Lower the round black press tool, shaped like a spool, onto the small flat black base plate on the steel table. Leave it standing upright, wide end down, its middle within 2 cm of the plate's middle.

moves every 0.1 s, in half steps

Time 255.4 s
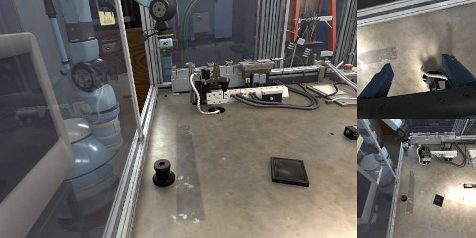C524 R485553478500600500497500600094e398429501

R500498500
R500498494
R501500486
R504502469
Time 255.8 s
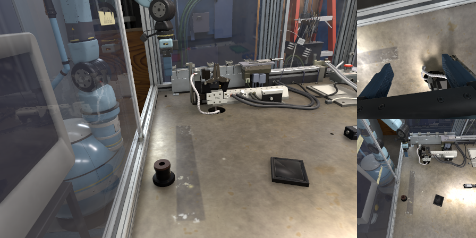C524 R485553476500600500497500600094e398429501

R508504452
R511508431
R513512413500500503500
R515516403498500507500
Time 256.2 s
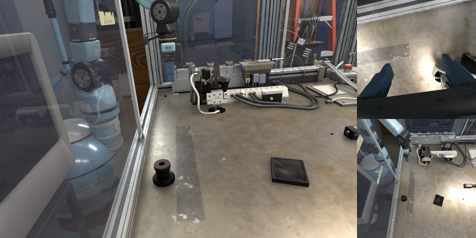C524 R488556460498600500496500600094e406429498

R512518397499500511500
R512518394499500517500
R512518394498500521500
R512514394497500524500
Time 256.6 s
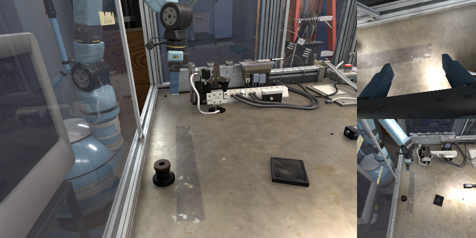C524 R491560438485599500497500600094e423433488

R511510393497500527500
R511510393497500530500
R510510394497498530500
R508512393497498530500
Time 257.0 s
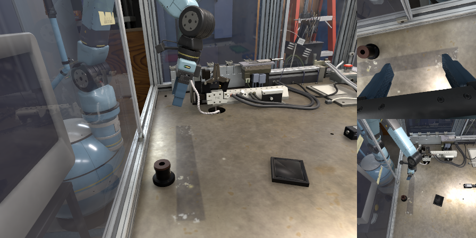C524 R493562415464593499496500600094e443442477

R508514396499500528500
R507516394499500525500
R504518394497500524500
R501526397499498520500
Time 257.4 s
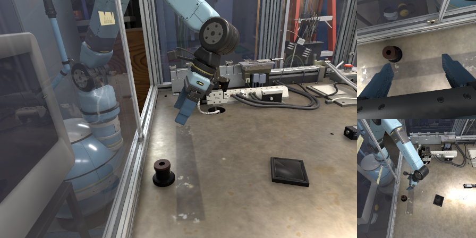C524 R494566392448585498496500600094e460455464

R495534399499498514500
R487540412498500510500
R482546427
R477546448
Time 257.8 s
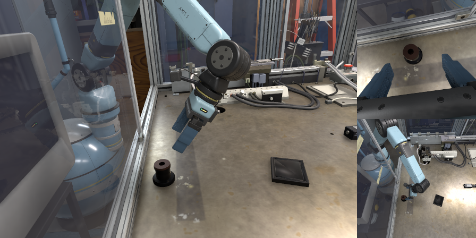C524 R492576374442582498496499600094e468467451

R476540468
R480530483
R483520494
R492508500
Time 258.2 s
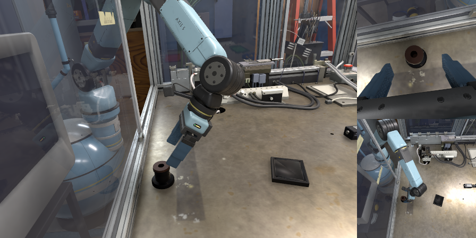C524 R488582371443582498496500600094e469471447

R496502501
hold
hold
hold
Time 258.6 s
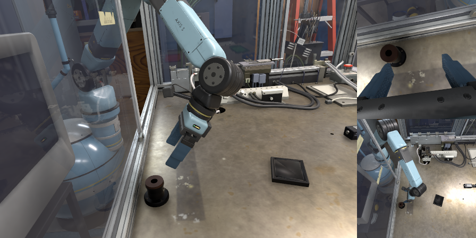C524 R488583371443582498496500600094e469471447

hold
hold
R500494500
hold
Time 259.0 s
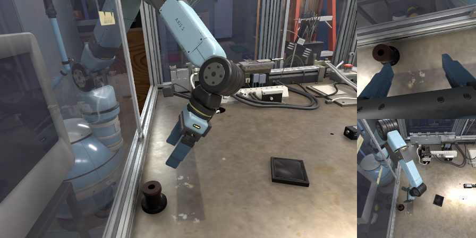C524 R488582371443582498496500600094e469471447

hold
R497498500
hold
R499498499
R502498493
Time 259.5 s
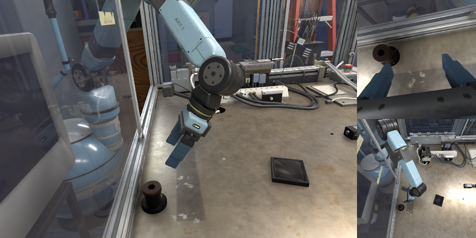C524 R488582371443582498496500600094e469470447

R505498482500498503500
R506500465499496511500
R505502452498496518500
R501504445496494525500
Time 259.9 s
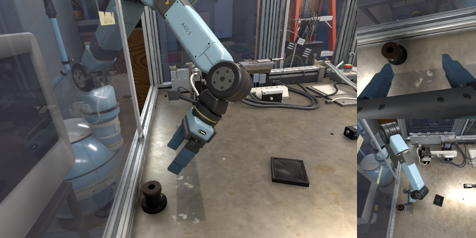C524 R489583364437577496494500600094e473477444

R496506445497492530500
R486514448497490532500
R473520455496492531500
R462526464497494524500
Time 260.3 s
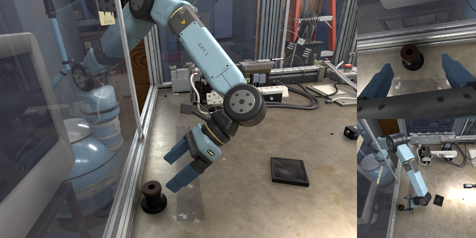C524 R486586353422561490488500599094e481491439

R452530474499496514500
R453528483
R458524492499498501474
R465518494
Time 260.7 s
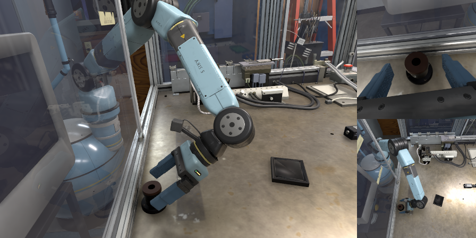C524 R477592349418556488486500599094e481495436

R473514497
R482510498
R490504498
hold
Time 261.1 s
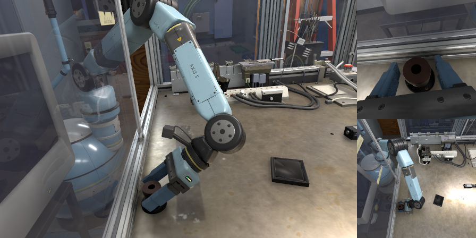C524 R473595349418556488486500599068e481495435

R499498501
R499498501500500500460
R500498500500500500460
R500498500500500500460
R500498500500500500460
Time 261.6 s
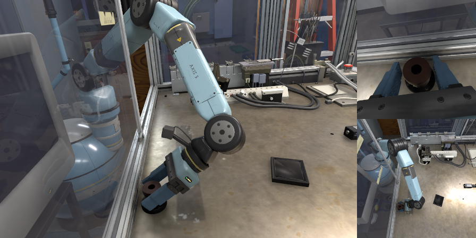C524 R473595349418556488486500599056e481495435

R499498501500500500460
R497496500500500500460
R497496500500500500490
R499496499500500500490
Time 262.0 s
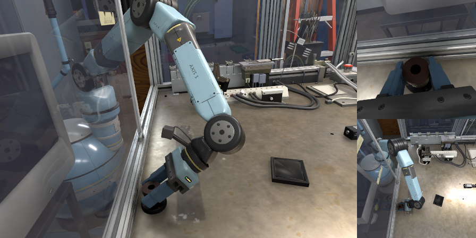C524 R472595349418556488486500599045e481495435

R500496500500500500490
R500492500
R500486500
R503476500
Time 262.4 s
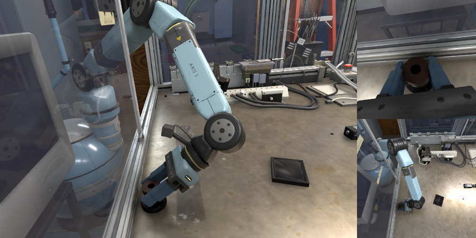C524 R473594349418556488486500599045e481495435

R506468500
R510460502
R511460501
R508468500
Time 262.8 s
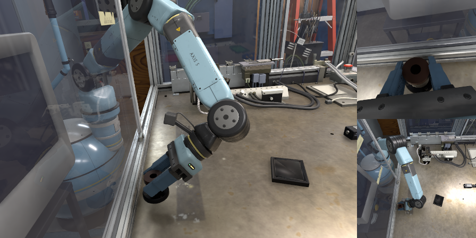C524 R475587349418556488486500599045e480491437

R506480500
hold
hold
hold
R500496500
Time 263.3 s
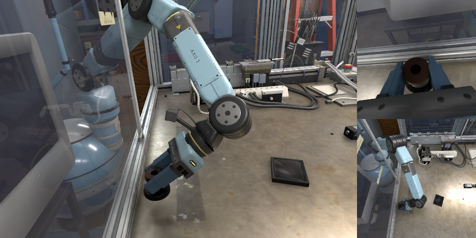C524 R475585349418556488486500599045e480491437

R507496502
R515496505
R531496507500498500500
R545494511500494500500
